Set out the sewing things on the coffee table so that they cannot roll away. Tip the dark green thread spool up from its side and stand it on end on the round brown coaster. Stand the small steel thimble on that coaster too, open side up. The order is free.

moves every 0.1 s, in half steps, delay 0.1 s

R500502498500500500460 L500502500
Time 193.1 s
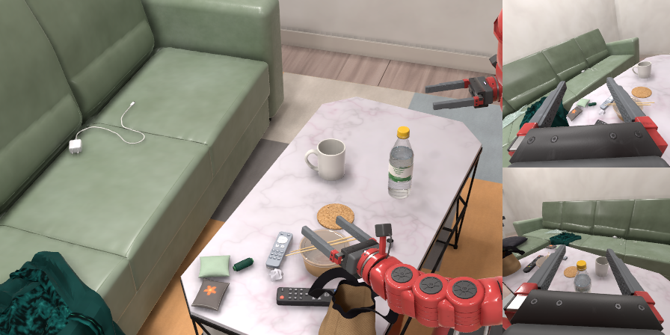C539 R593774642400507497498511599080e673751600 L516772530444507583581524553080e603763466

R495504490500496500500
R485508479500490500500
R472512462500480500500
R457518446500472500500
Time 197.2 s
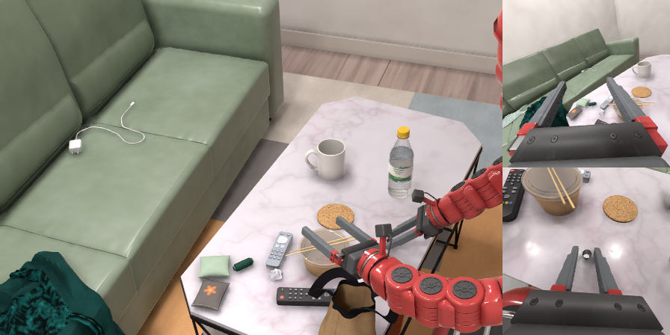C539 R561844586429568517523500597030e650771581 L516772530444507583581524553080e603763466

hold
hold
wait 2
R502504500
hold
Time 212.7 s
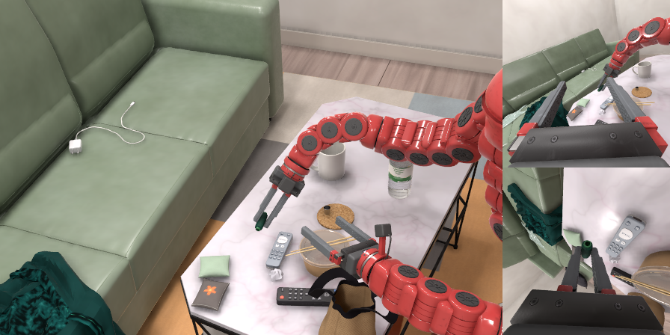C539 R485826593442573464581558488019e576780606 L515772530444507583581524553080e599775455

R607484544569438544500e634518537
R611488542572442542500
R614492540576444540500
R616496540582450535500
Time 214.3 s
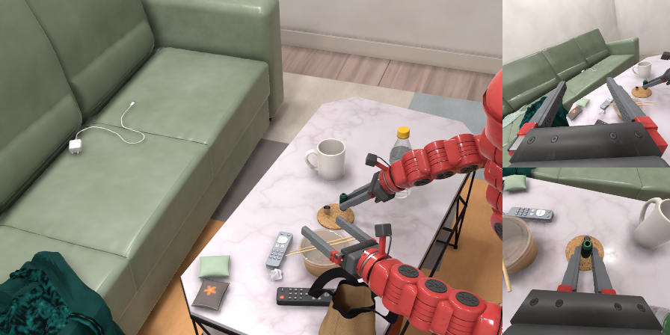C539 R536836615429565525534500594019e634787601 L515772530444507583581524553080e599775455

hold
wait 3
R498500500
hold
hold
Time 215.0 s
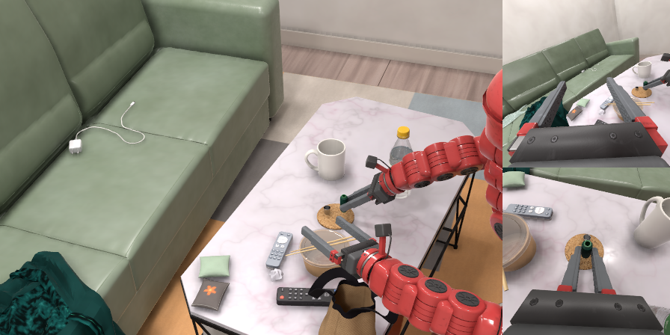C539 R536836615429565526534500594019e634787601 L515772530444507583581524553080e599775455

hold
hold
R500514498
R500526498
R500532498
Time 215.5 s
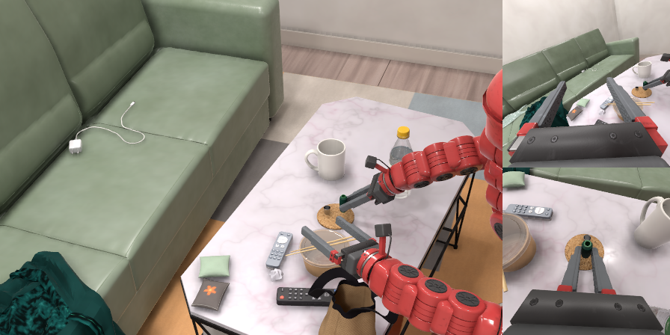C539 R536838614429565525534500594019e634788601 L515772530444507583581524553080e599775455

R502528500
R502518500
R502510500
hold
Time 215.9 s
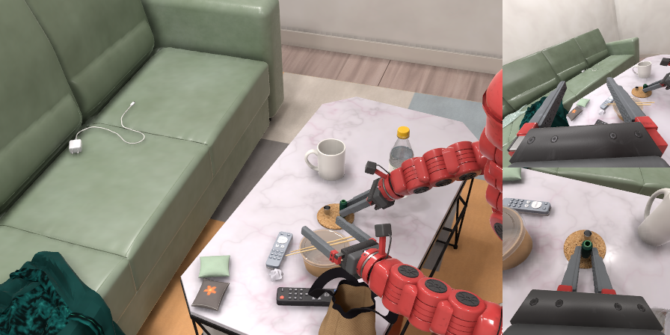C539 R536841615429565526534500594019e634790600 L515772530444507583581524553080e599775455

hold
hold
R500500498502498502521
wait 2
R500500500500500500500
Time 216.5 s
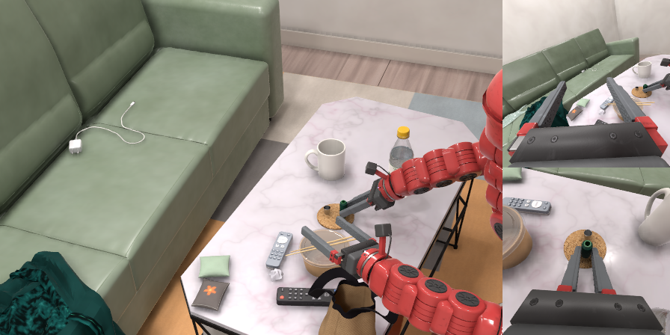C539 R536841614428565525533500594033e634790600 L515772530444507583581524553080e599775455

hold
R500502500
hold
hold
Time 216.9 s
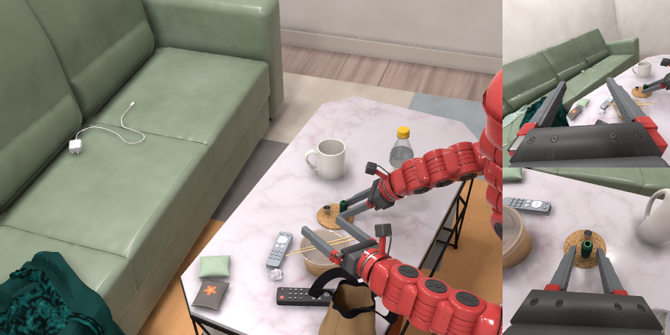C539 R536841615428565525533500594040e634790600 L515772530444507583581524553080e599775455

hold
R510486497
R520470493e520478501
R530450490e532464500
R535440488
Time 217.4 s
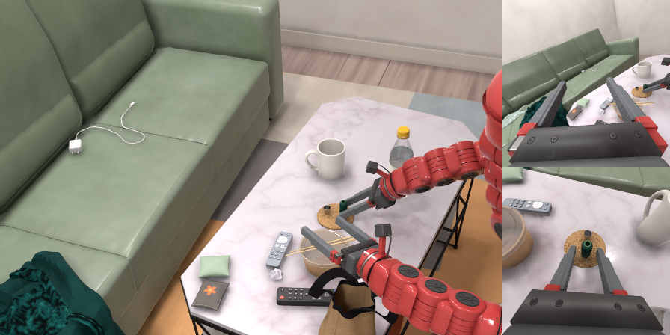C539 R537839614428565525533500594040e636787600 L515772530444507583581524553080e599775455

R535434486
R531440488e534456492
R521446489e521472485
R512456495e513480487
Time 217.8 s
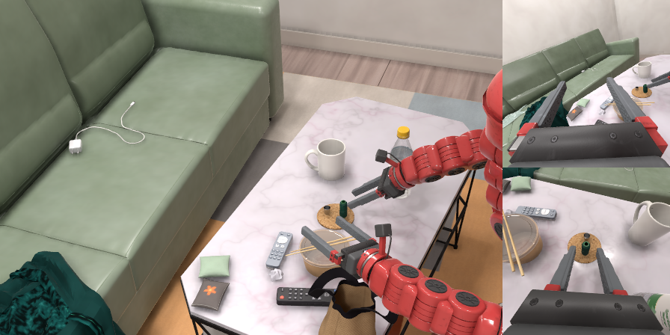C539 R542828612428565526534499594040e641781599 L515772530444507583581524553080e599775455

R506470498
hold
hold
hold
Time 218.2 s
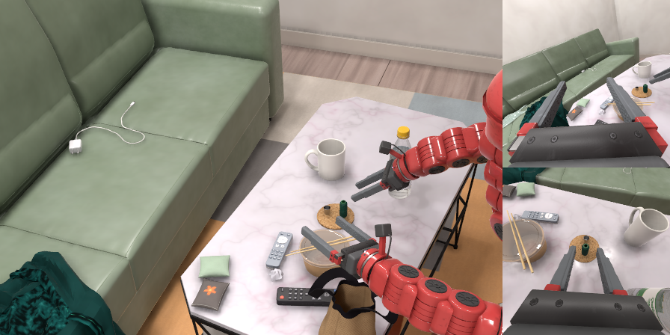C539 R543823612429565526533499594040e642779598 L515772530444507583581524553080e599775455

hold
hold
hold
hold
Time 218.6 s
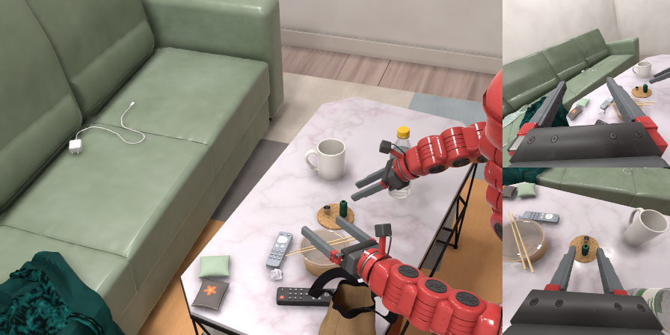C539 R543823612428565525533500594040e642779598 L515772530444507583581524553080e599775455

hold
hold
hold
hold
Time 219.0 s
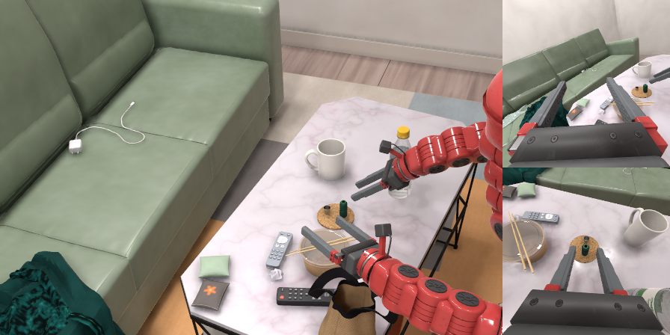C539 R543823612428565525533500594040e642779598 L515772530444507583581524553080e599775455

done
